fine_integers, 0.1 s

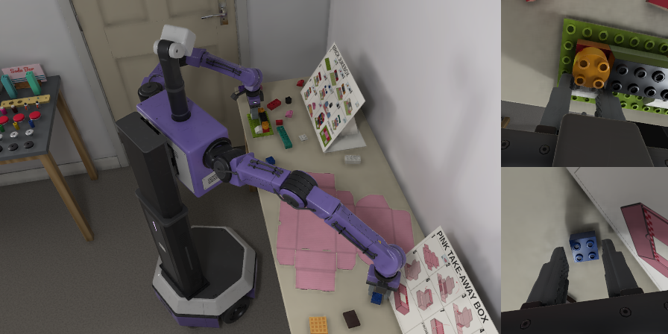R 207 -807 46, 0 0 -100, 50 -86 0, 39. L 497 151 30, 0 0 -100, -50 -87 0, 30. Base. Camera -523 -1131 1479, 41 53 -74, 76 -65 -5
20666,-80744,4635,-30296,-8160,29,3920,49689,15143,2984,30345,-8068,10,3044,0,0,0

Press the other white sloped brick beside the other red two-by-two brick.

20668,-80746,4619,-30295,-8159,32,3920,49696,15127,2376,30349,-8060,3,0,0,0,-1
